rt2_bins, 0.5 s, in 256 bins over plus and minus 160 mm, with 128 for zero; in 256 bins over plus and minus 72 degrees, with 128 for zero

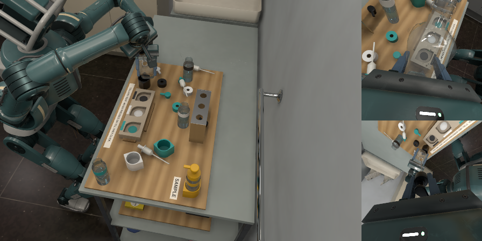R 429 -4 400, -15 59 -79, -61 -69 -39, 29. L 391 166 140, 17 -64 -75, -97 -25 0, 61. Base. Camera 681 -761 1004, -9 63 -78, 98 18 3

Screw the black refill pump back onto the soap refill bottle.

0 128 131 124 128 128 128 255 128 128 128 128 128 128 136 128 128 128
